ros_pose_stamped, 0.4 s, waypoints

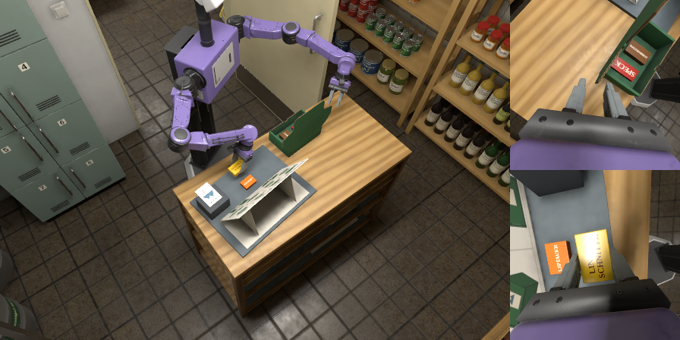R 389 -348 930, -12 -39 -91, -95 31 0, 53. L 686 138 1063, 2 -50 -87, -100 -5 0, 34. Base. Camera 980 -1237 2583, -26 46 -85, 89 46 -2
right_pose: {position: {x: 0.3887, y: -0.3484, z: 0.9304}, orientation: {x: 0.575, y: -0.791, z: 0.123, w: 0.167}}
right_gripper: {position: 0.0533}
left_pose: {position: {x: 0.6859, y: 0.1377, z: 1.0628}, orientation: {x: 0.700, y: -0.666, z: 0.185, w: 0.178}}
left_gripper: {position: 0.0343}
base: {forward: 0.0000, left: 0.0000, turn_left: 0.000}

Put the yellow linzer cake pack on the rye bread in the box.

right_pose: {position: {x: 0.4140, y: -0.2879, z: 0.9606}, orientation: {x: 0.681, y: -0.702, z: 0.145, w: 0.147}}
right_gripper: {position: 0.0514}
left_pose: {position: {x: 0.6861, y: 0.1382, z: 1.0624}, orientation: {x: 0.700, y: -0.666, z: 0.186, w: 0.178}}
base: {forward: 0.0000, left: 0.0000, turn_left: 0.001}
